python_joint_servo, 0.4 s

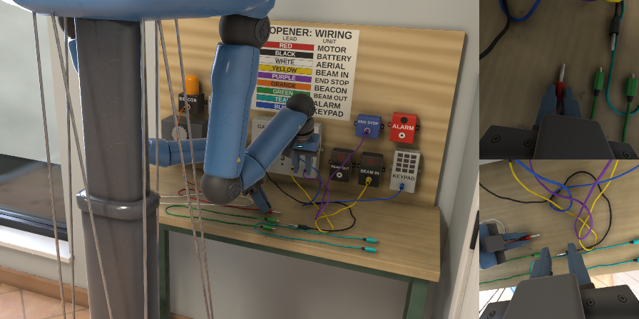R joints 25 -15 140 10 -103 -21, 369 -309 185, 39 0 -92, 0 -100 0, 27. L joints -42 12 76 24 -65 -49, 408 -190 18, 5 -53 -85, -100 -8 0, 13. Torso joints 778. Base. Camera -986 -597 699, 89 32 -34, 35 -94 3
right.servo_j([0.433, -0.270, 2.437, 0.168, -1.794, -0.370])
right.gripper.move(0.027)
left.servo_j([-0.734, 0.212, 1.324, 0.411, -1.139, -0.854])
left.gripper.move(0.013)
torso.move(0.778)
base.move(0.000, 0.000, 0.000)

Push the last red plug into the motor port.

left.servo_j([-0.738, 0.215, 1.357, 0.400, -1.167, -0.824])
left.gripper.move(0.000)
